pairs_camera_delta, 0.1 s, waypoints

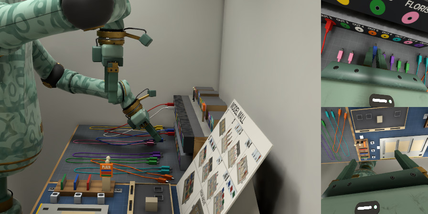R -123 -35 1194, -4 97 23, 18 23 -96, 110. L -11 107 1692, 62 75 22, 5 24 -97, 11. Base. Camera 539, 3 -97 -23

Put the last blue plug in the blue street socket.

R: position x=+0 y=+0 z=+0 | L: position x=+3 y=-37 z=+20 rotation rx=+0.0 ry=+0.4 rz=+0.3 grip=-11 | base forward=+0 left=+0 turn_left=+0.0
